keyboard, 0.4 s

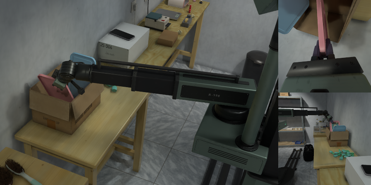R -294 966 1440, -34 75 57, -34 47 -82, 11. Camera 1238, 5 57 82, 100 -8 0

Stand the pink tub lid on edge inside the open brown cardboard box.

> a6 f13 s14 k12 j5 x11
